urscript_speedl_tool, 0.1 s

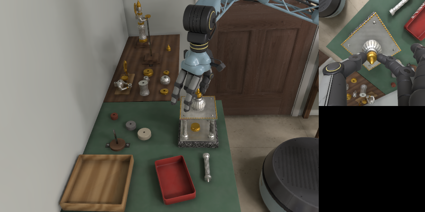R 97 586 805, -1 100 0, -73 -1 -68, 20, tips 0 -23 176, 30 95 176, 0 20 178, -30 98 175. Camera 808, -5 62 78, 100 8 0

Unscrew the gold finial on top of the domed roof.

speedl(in_tool([-0.008, 0.001, 0.010, 0.08, -0.01, 0.17]), a=5)
rq_move(247)
set_thumb([0.000, -0.048, 0.008])
set_index([0.000, 0.000, 0.000])
set_middle([0.000, 0.077, 0.033])
set_ring([0.000, 0.000, 0.000])
